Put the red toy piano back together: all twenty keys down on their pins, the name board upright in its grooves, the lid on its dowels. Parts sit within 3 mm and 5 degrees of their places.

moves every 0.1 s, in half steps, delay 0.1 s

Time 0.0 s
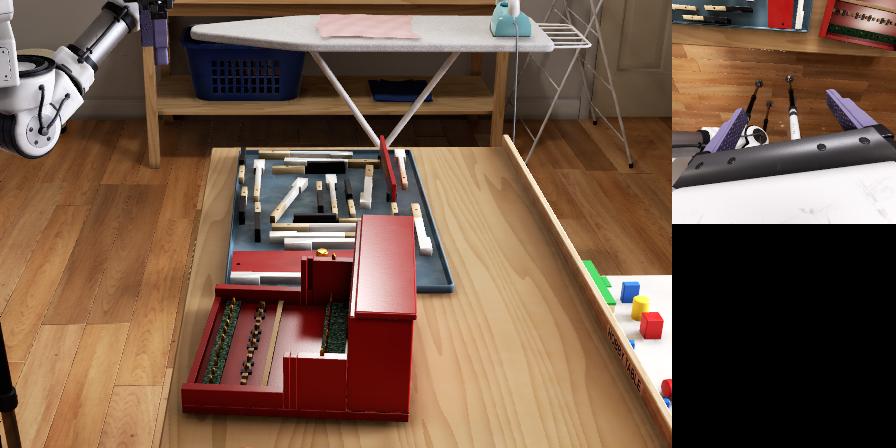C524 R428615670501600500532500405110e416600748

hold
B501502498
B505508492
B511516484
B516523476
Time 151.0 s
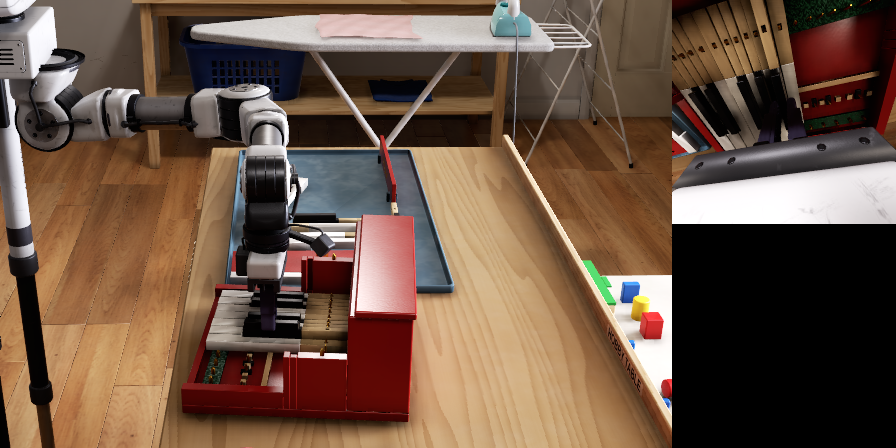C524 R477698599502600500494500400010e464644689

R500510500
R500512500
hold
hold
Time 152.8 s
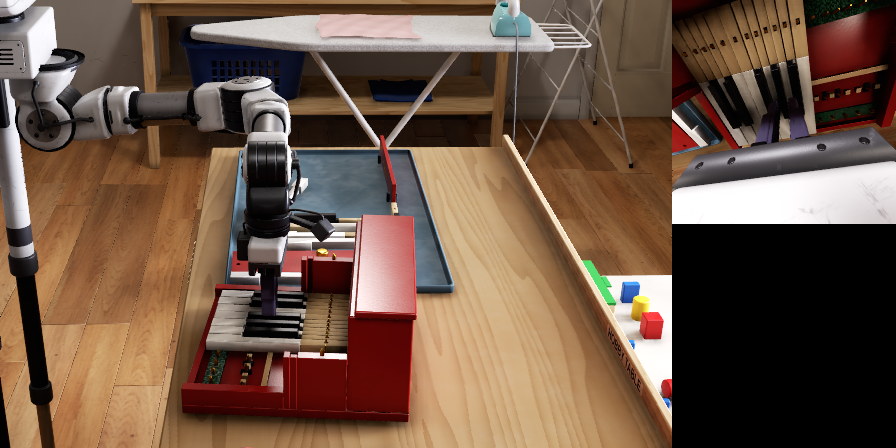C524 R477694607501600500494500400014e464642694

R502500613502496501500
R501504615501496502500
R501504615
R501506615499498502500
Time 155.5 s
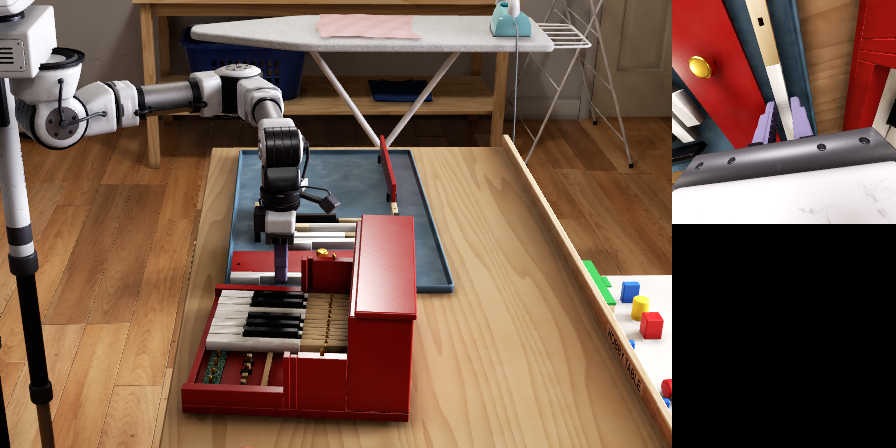C524 R478708660500600500499500400020e455651748

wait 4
R500500500500500500493
hold
hold
R500486500
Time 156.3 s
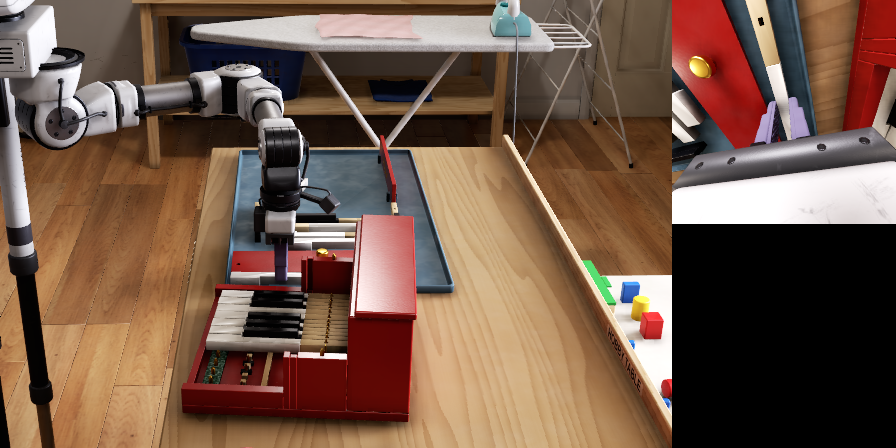C524 R479708660500600500499500400016e455651748

R500468500
R499440496
R498418485
R494408463500502500500
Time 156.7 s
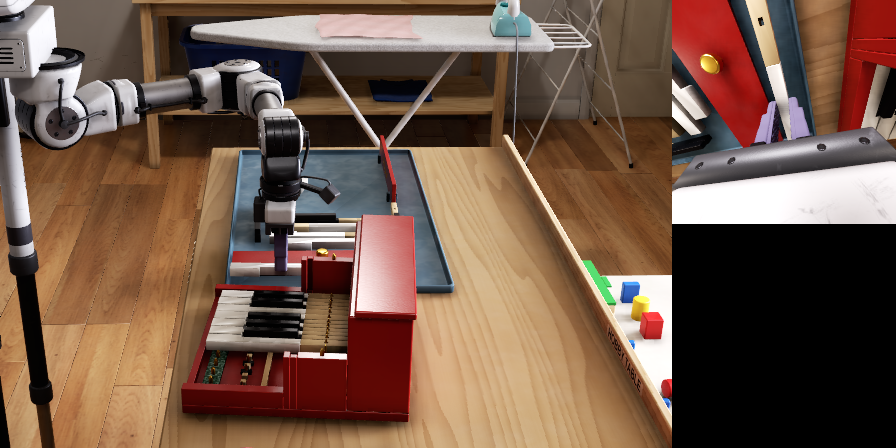C524 R479701660501600500499500400016e455648748

R491412439
R487426417500502500500
R485438404500502500500
R485448397500504500500
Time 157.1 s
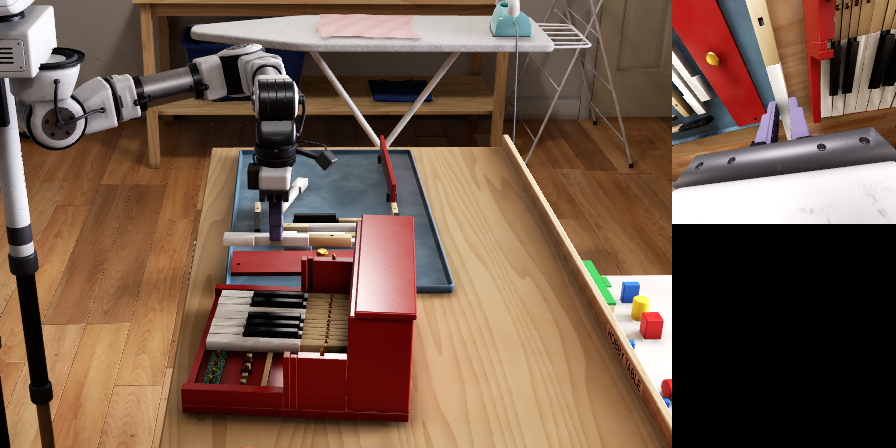C524 R477683649501600500498500400016e459638737

R484454393
R485466389
R484478387499502498500
R484492385499504498500
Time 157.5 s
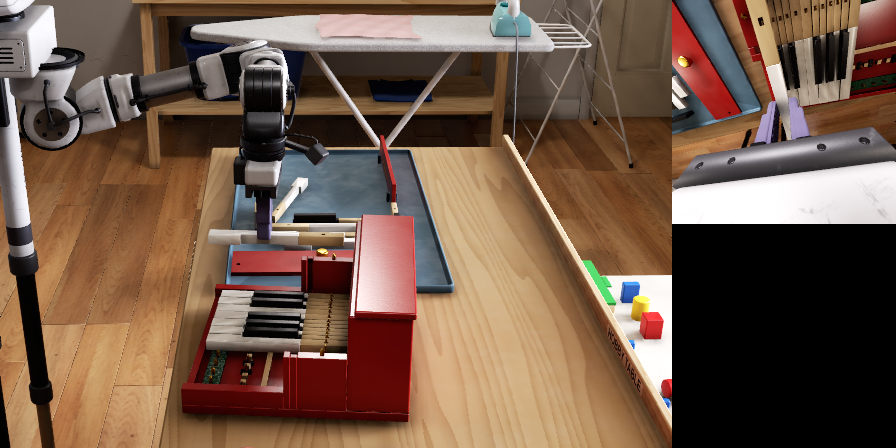C524 R473674626500600501496501400016e463631715

R484506385
R487520390
R492530400
R503548426
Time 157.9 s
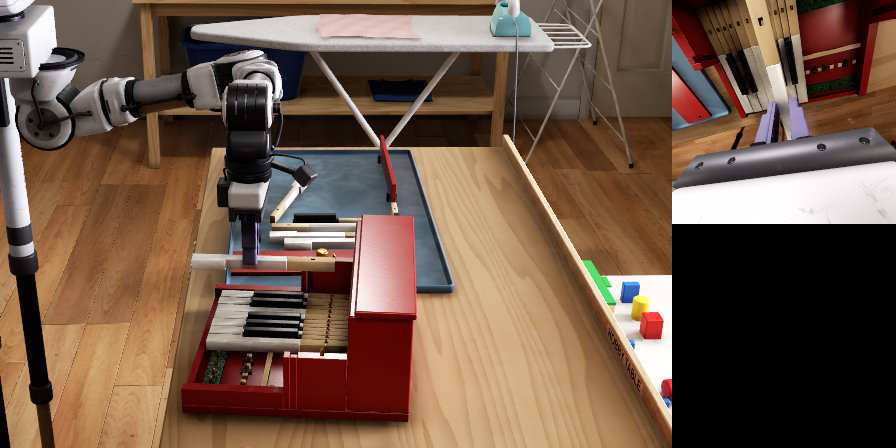C524 R470674602501600501495501400016e462630691

R513566456
R522578482
R525578495
R521558500
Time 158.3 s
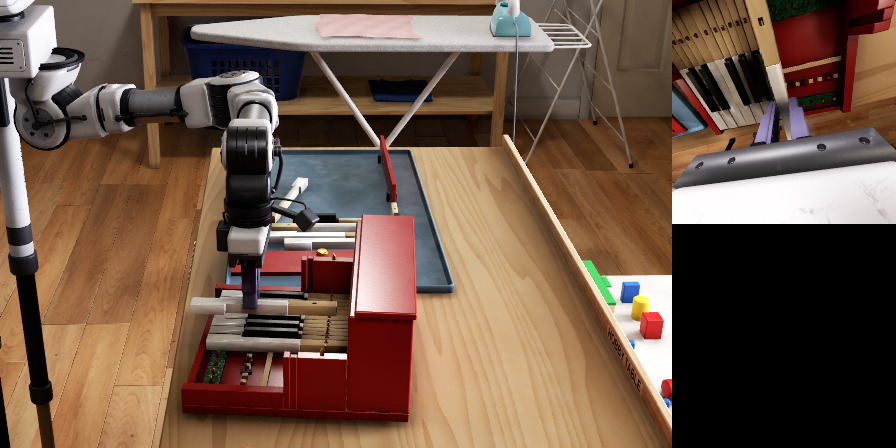C524 R472686591501600500495500400016e461636681

R515536500500502500500
R506516502
R500506500500500500500
R500500500
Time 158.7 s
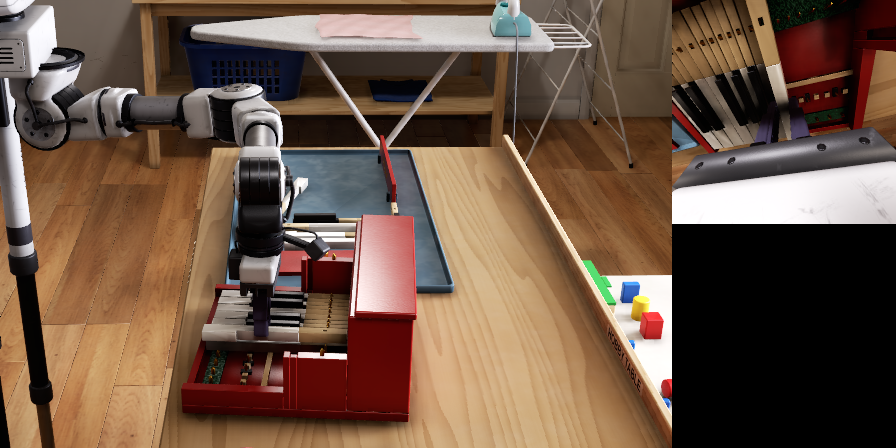C524 R475695591501600500494500400016e461641681

hold
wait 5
R500502500
R502506501
R502510501
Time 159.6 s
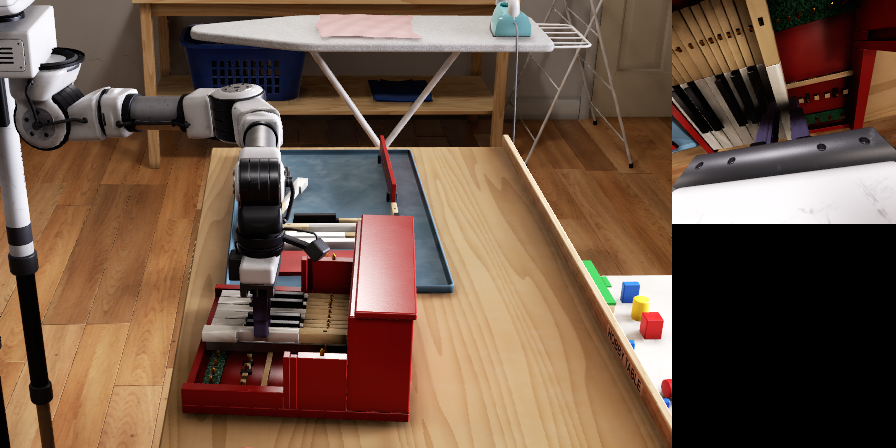C524 R475696591501600500494500400016e462641681

R502512499
R502512501
R500512500
R500512500
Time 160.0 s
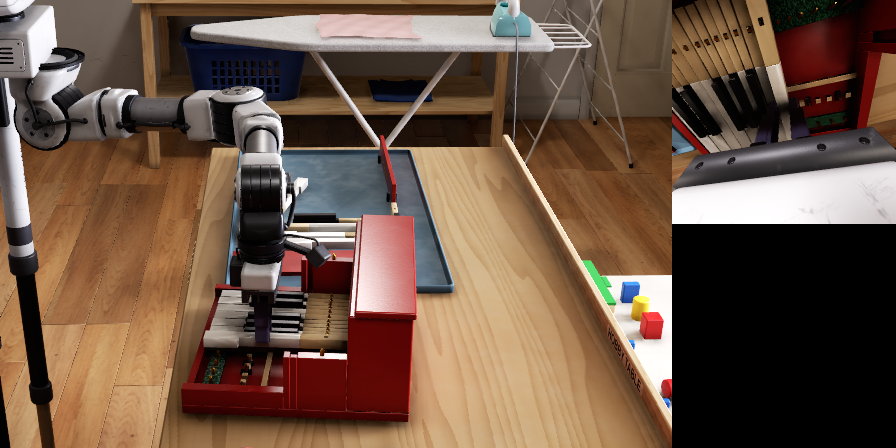C524 R475698591501600500494500400016e462642681

R500512500
R500512500
R500510500
R500508500
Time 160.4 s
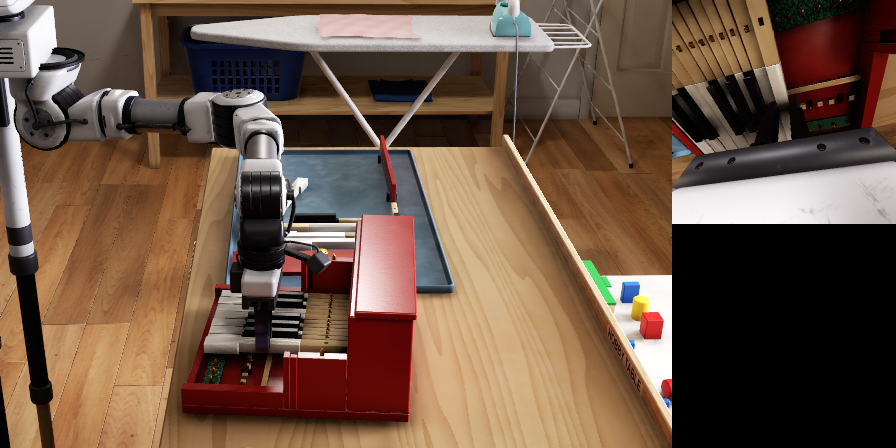C524 R475701591501600500494500400016e462644681

hold
R500502500
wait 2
R500500500500500500510
R500500500500500500508
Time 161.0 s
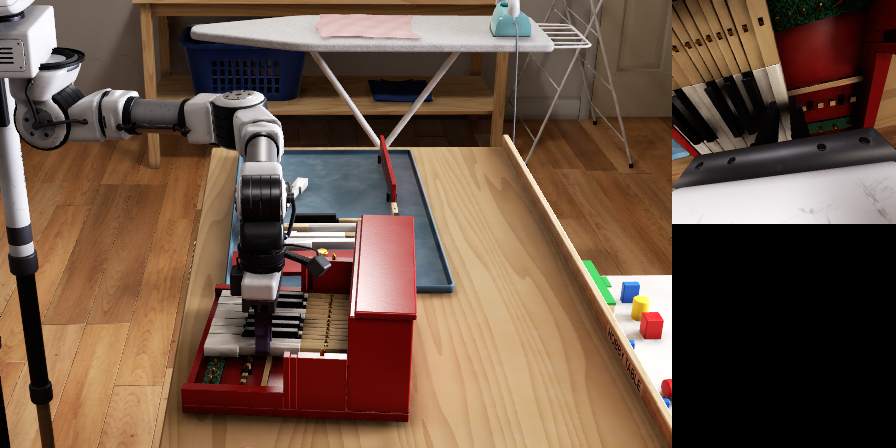C524 R475702591501600500494500400016e462644681

hold
hold
R500494500
R500482500
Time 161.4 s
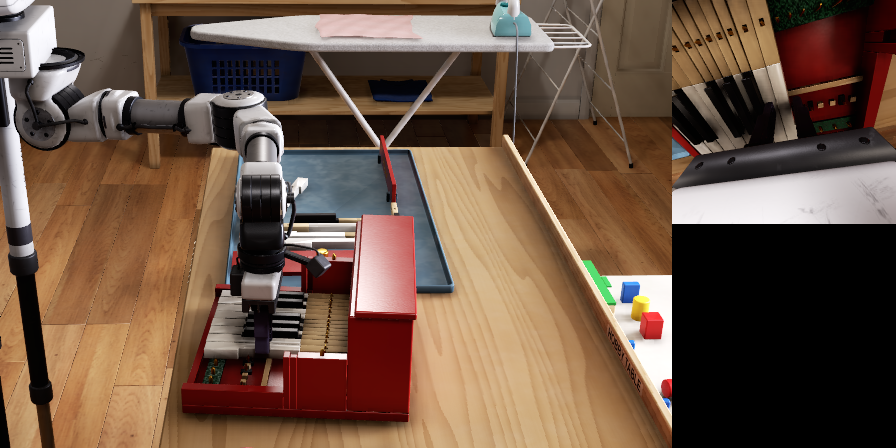C524 R475701591501600500494500400026e462644681

R500470508
R500466527
R501470552500498500491
R503482582500496500500e515494582
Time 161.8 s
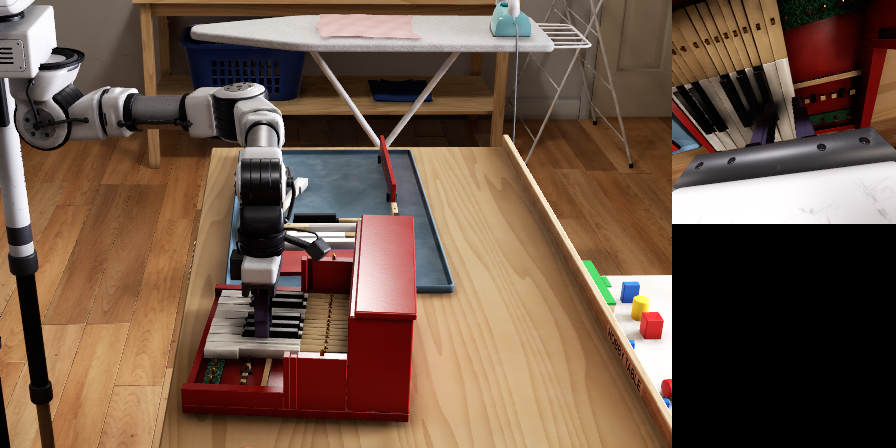C524 R475696595501600500494500400017e462641683

R502494605500488500500e515500605
R504502614500480500500e510504615
R503502616500472500500
R503504618501466502500
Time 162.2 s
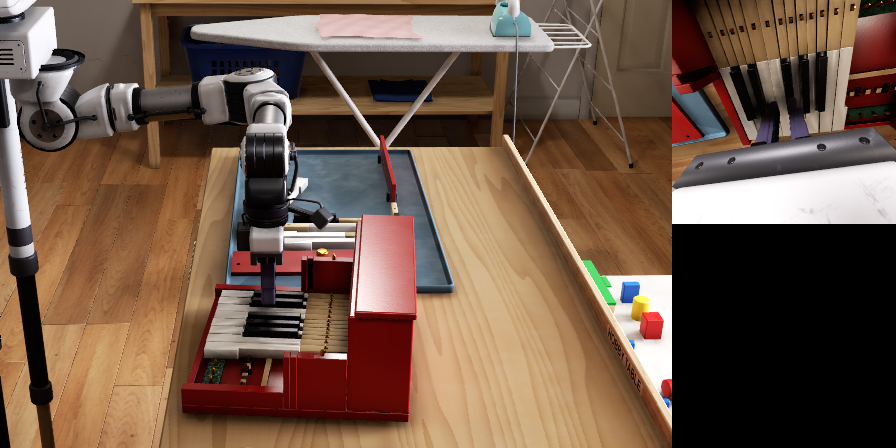C524 R476694616502600500505499400015e465641704

R503504618501462502500
R503504616501458502500
R503504616500456500500
R503504618500454500500
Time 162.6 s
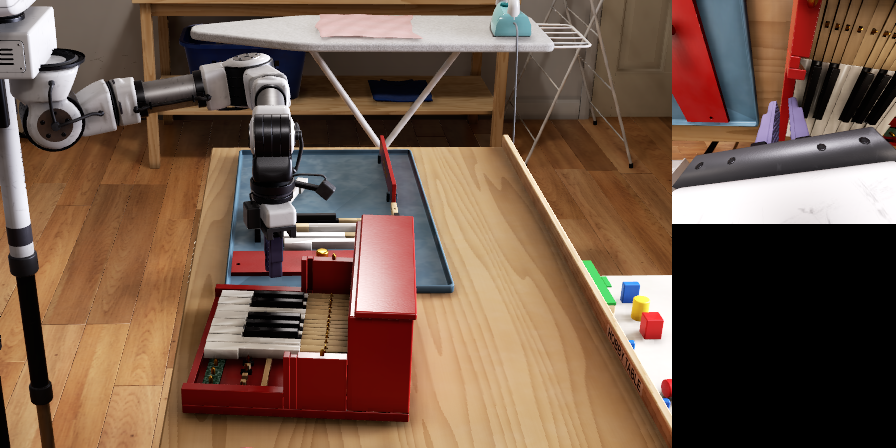C524 R477695641501600500533500406015e462640727

R503504618502452501500
R503504616501452502500
R503504616499452502500
R501504615500452500500
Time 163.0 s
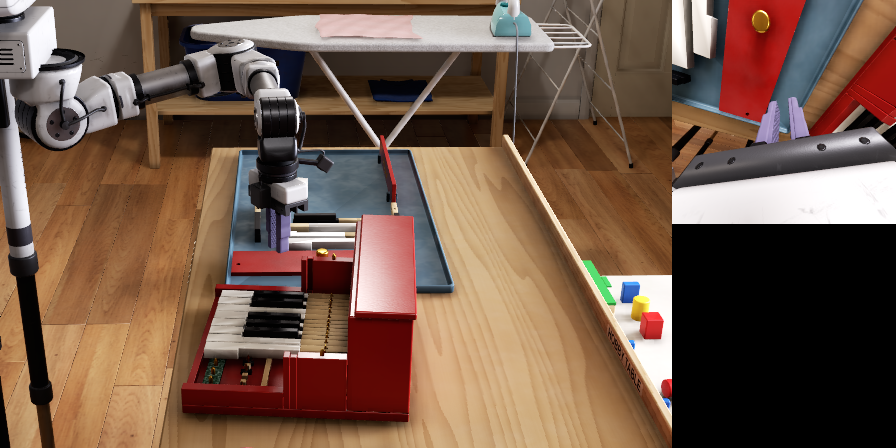C524 R477696665501600500563499422015e453640750

R501504615502454501500e435506585
R503504616501456502500
R503506618499458502500
R503504618500462500500
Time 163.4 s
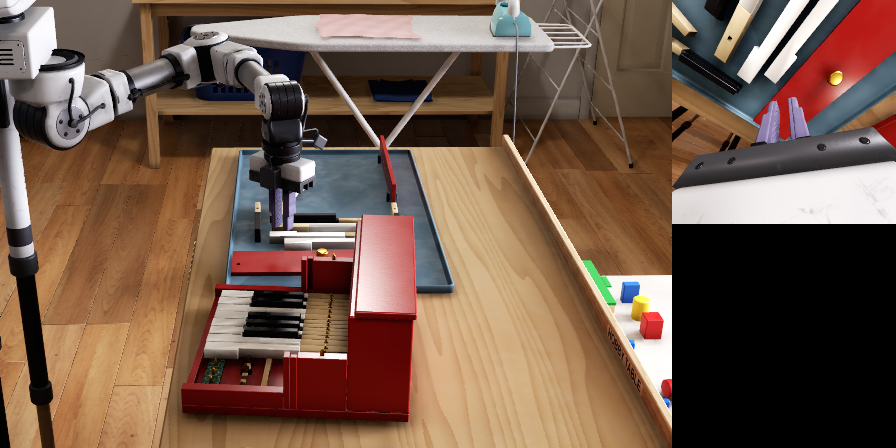C524 R478697690500600500585500448015e439641769

R503504616502466501500
R503504616502470501500
R503504618500476500500
R501504617500486500500
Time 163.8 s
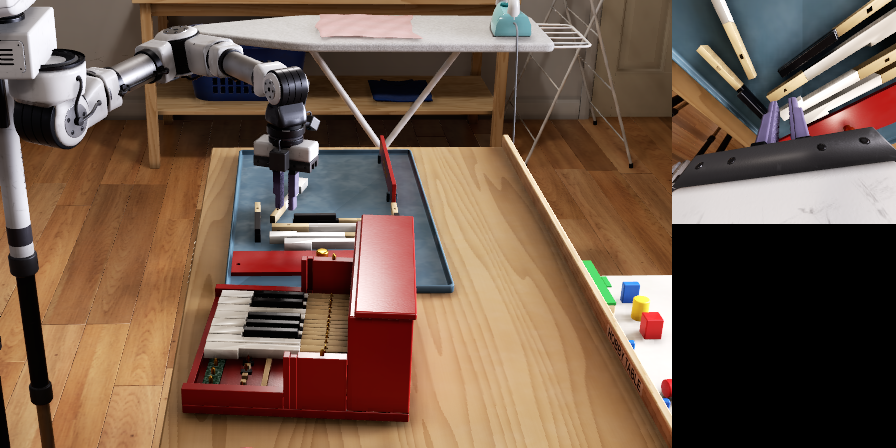C524 R479698714500600500595500469015e422642782

R501504615500494500500
R501506615
R503508609
R503510597
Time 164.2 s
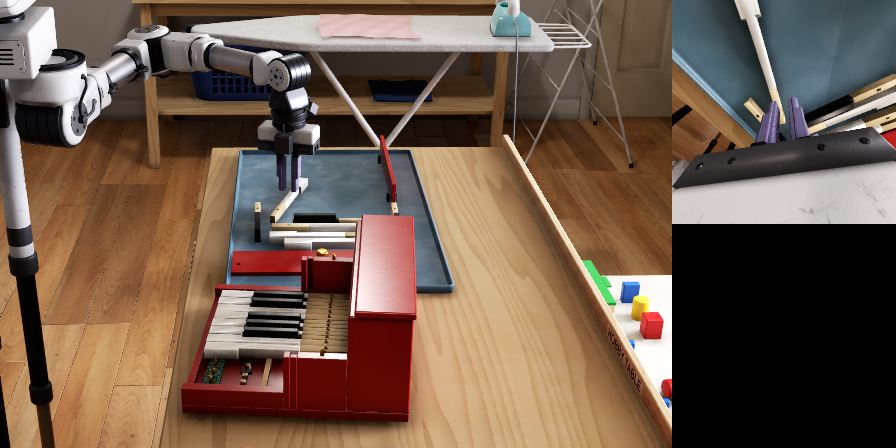C524 R479699739500600499596500474015e406643790

R501514573
R500516548
R501512525
R502506509
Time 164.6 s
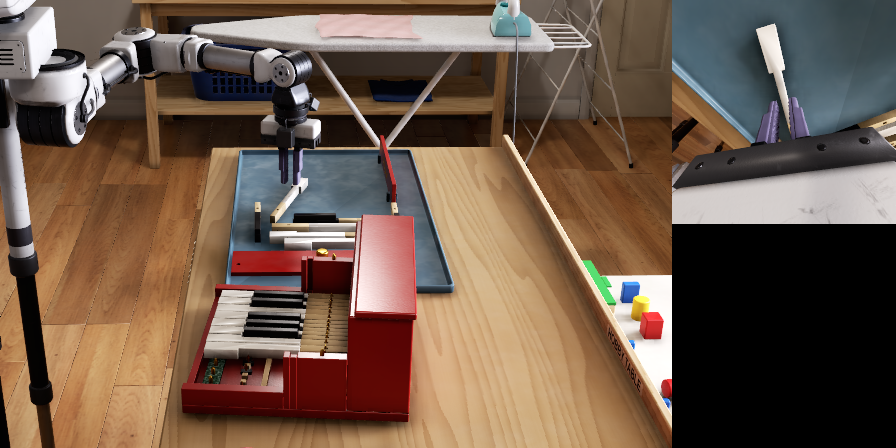C524 R480702752500600500596500474015e399645793

hold
hold
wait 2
R501508498
R501518498
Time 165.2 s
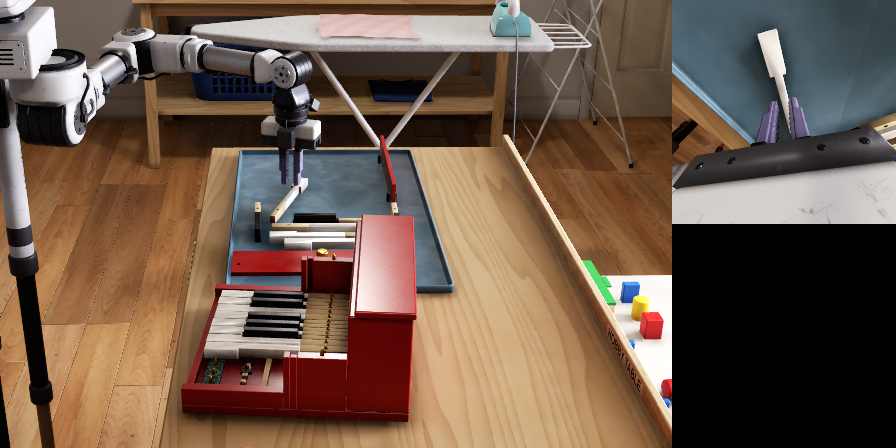C524 R480702753500600500596500474015e398645793

R501526498
R500528500
R500524500
R500516500502500501500
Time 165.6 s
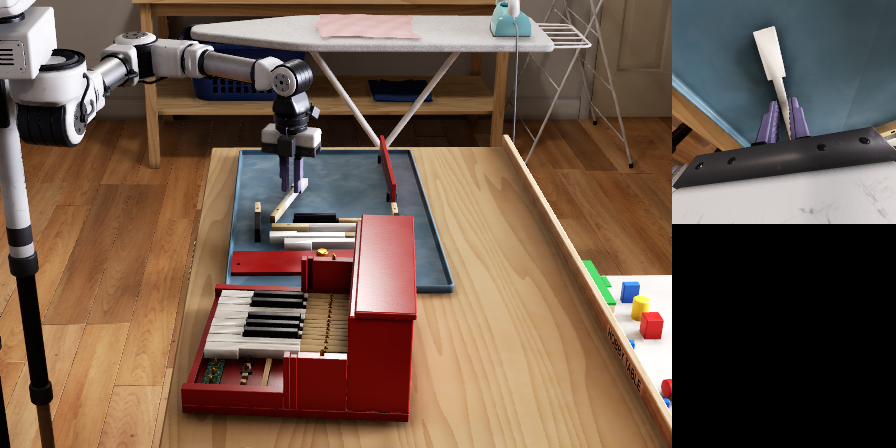C524 R480707753500600500596500474015e399648793

hold
hold
hold
R499500502500500500492
hold
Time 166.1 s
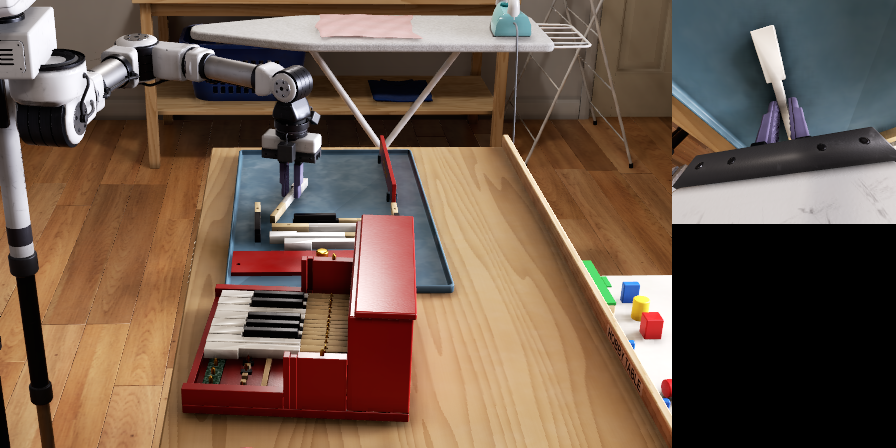C524 R480709753500600501596500474015e399648793

hold
hold
hold
hold
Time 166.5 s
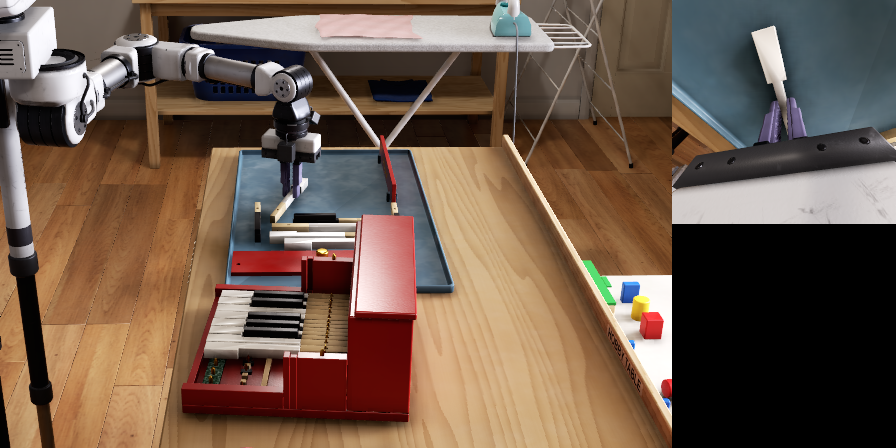C524 R480709753500600501596500474010e399648793

R500500500500500500497
R500500500500500500497
R500500500500500500497
R500500500500500500497
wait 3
R501488498
R501474496
R499460483
R494454463e512482495
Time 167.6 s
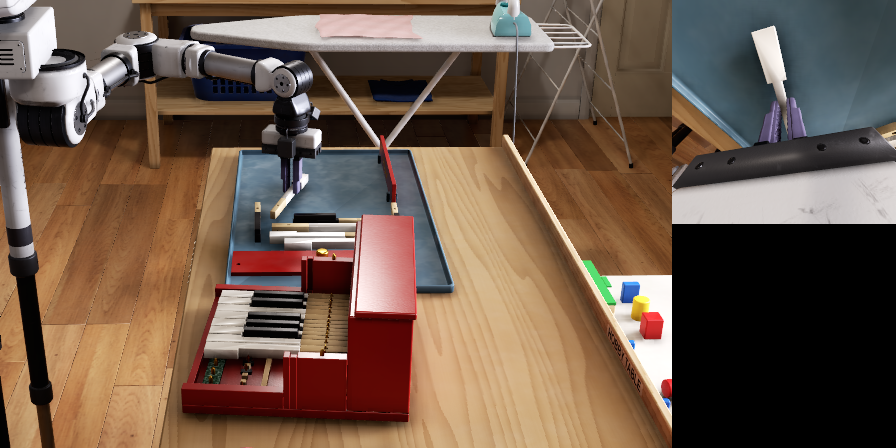C524 R480705752500600501596500474010e399647793

R490458435e523486492
R487464409
R488470394
R486478392
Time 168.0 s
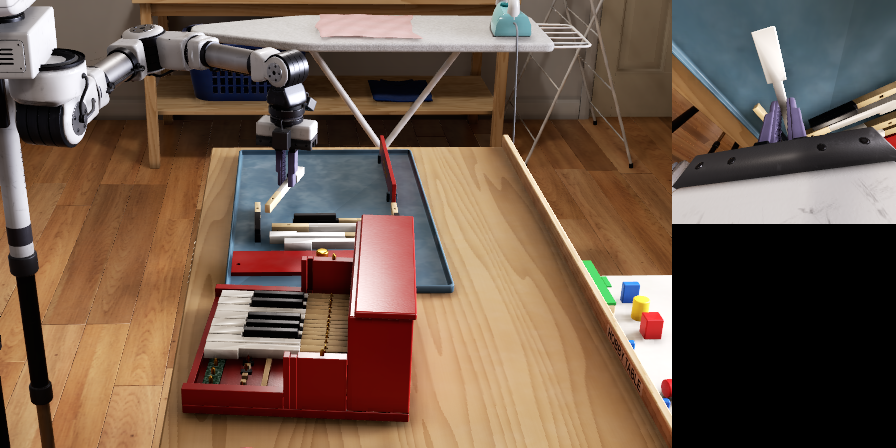C524 R478697737500600501596500474010e404643791

R486480392
R485478389
R485478389
R487480390
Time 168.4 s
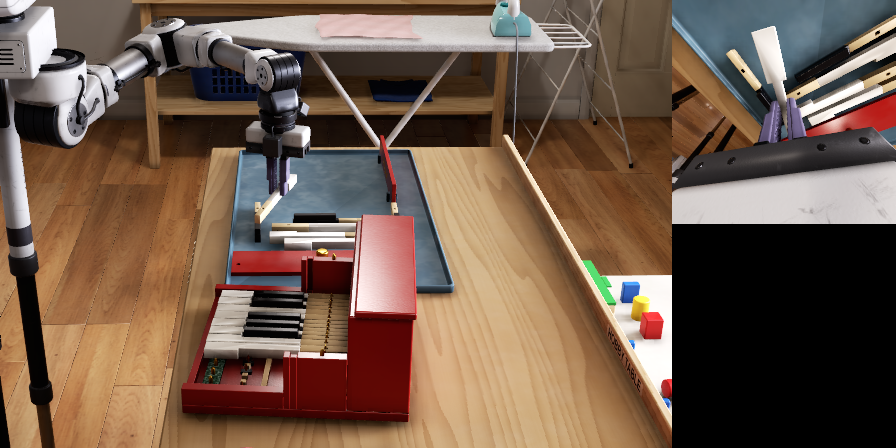C524 R474692714500600501596500474010e416639786

R487482390
R485484389500498500500
R485486389500490500500
R485488389498480499500
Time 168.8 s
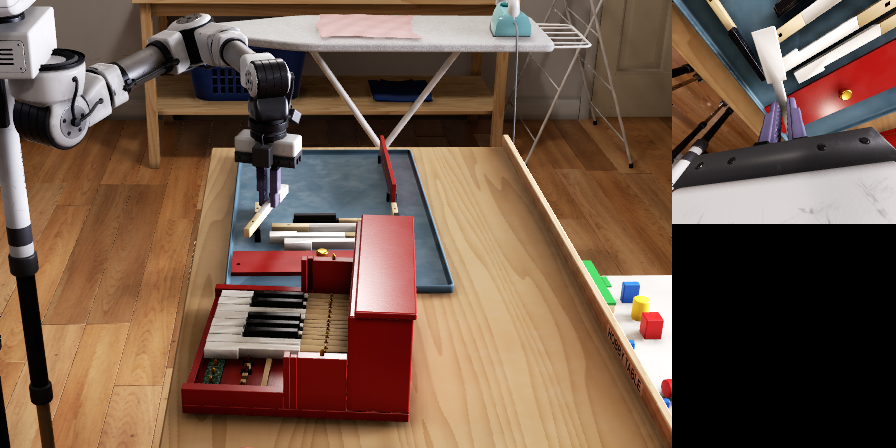C524 R471689691500600501597500475010e431634774

R487492390498466499500
R485494389498454499500
R485494389500444500500
R485496387500436500500e551474405
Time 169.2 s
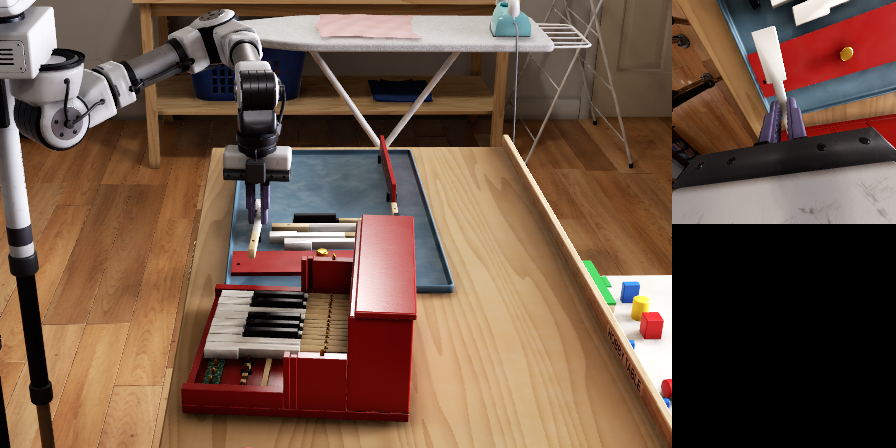C524 R468687667500600500600500502010e445628758

R485500387500430500500e546478401
R485502389498426499500
R486504392499424498500e536496400
R486506392499424498500e535512398
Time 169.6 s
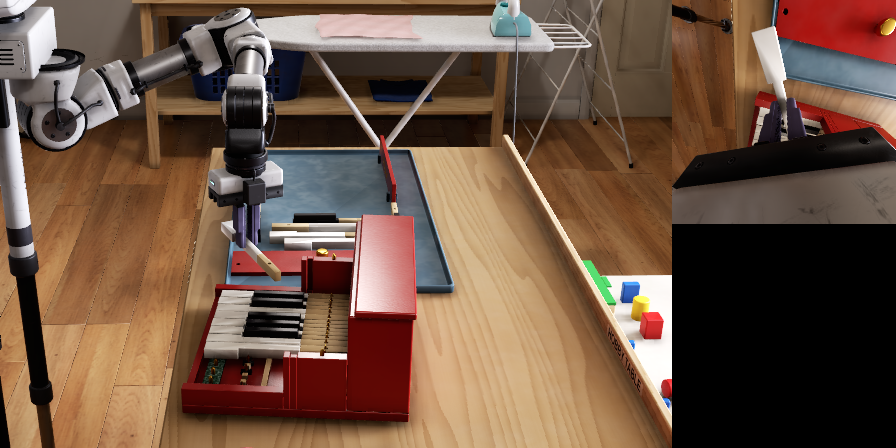C524 R465687644500600500586500551010e455622737

R485508389500426500500e527510393
R485510389500426500500e516496390
R485512389500430500500e508494390
R487512390499436498500e501498392
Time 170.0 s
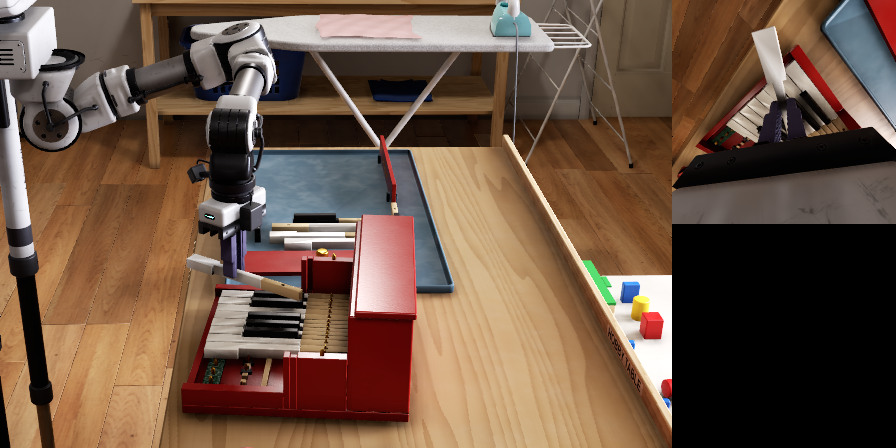C524 R461689621500600501548499588010e461623714

R491512389499442498500
R499514391498450499500
R518516397498468499500
R537518409500484500500
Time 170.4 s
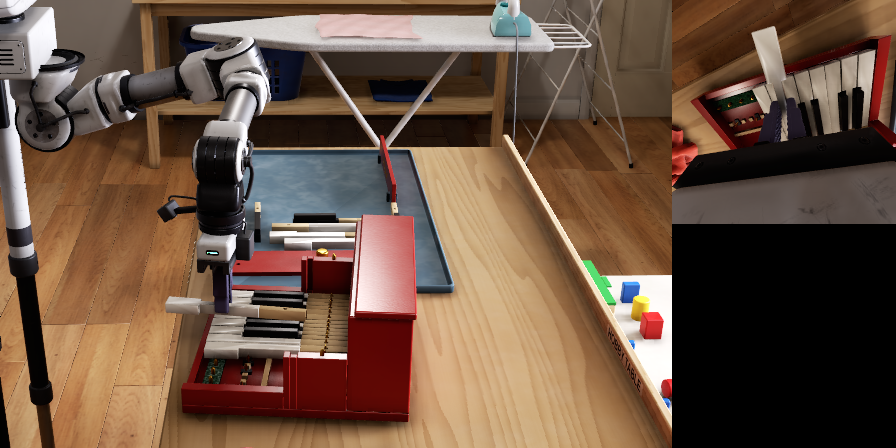C524 R460692598500600500511500599010e460624691

R553518434500494500500
R560518459
R551514482
R535508494
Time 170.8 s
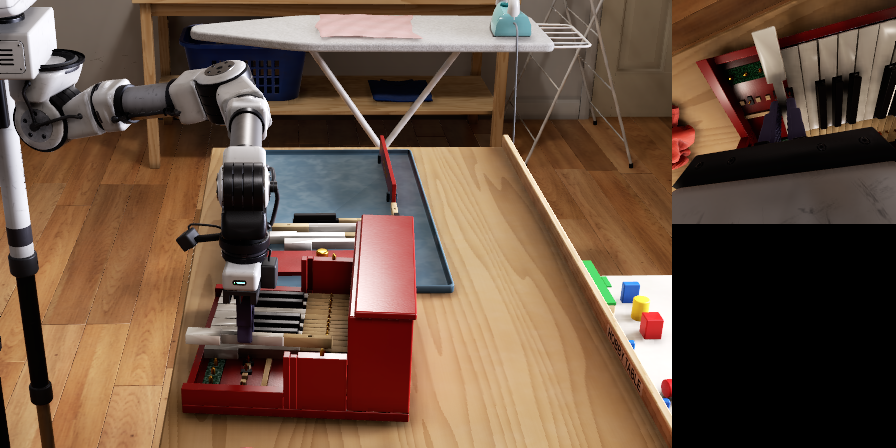C524 R471695585500600501506499600010e457630675

R519502499
hold
hold
hold
hold
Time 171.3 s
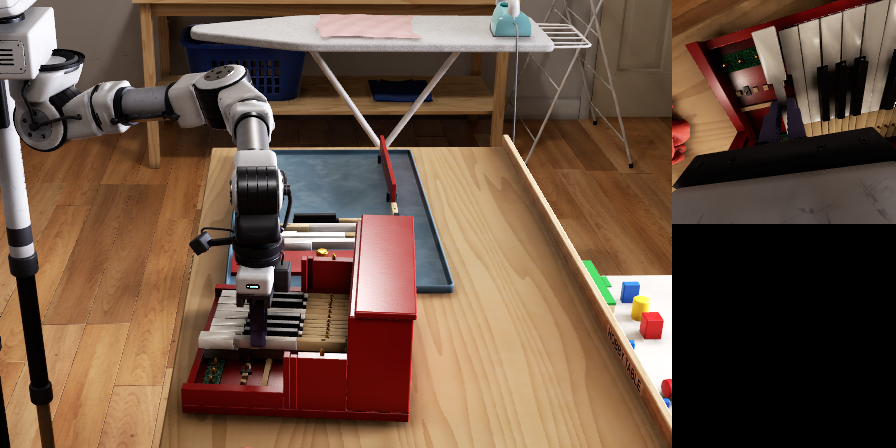C524 R474696584501600500506500600010e457632673

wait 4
R500502500
R502508501
R504512499
R502512499
R500510500
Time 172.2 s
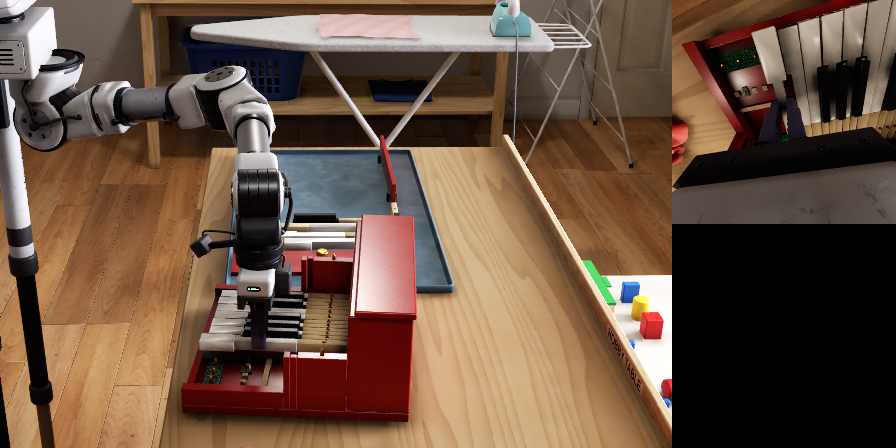C524 R474697584500600500506500600010e457633673

R500512500
R502512501
R500512500
R500512500
